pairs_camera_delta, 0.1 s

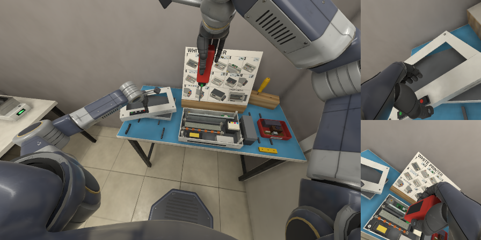R 71 -175 389, 2 62 78, 15 -78 61, 36, tips 16 20 125, 21 71 125, 4 71 125, -13 71 121, -28 67 109. L -199 -86 714, 4 57 82, 23 80 -56, 70, tips 15 -5 124, 21 -90 126, 4 -89 125, -12 -90 121, -28 -92 108. Base. Camera 1431, 0 -60 -80

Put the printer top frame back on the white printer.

R: position x=+0 y=-1 z=-1 grip=-15 thumb thumb_x=+1 thumb_y=+28 thumb_z=-8 index index_x=-1 index_y=-16 index_z=-4 middle middle_x=+0 middle_y=-10 middle_z=-3 ring ring_x=+0 ring_y=-4 ring_z=-1 little little_x=+0 little_y=+0 little_z=+0 | L: position x=-1 y=+9 z=+11 grip=+1 thumb thumb_x=+0 thumb_y=+0 thumb_z=+0 index index_x=+0 index_y=+0 index_z=+0 middle middle_x=+0 middle_y=+0 middle_z=+0 ring ring_x=+0 ring_y=+0 ring_z=+0 little little_x=+0 little_y=+0 little_z=+1 | base forward=+0 left=+0 turn_left=+0.0
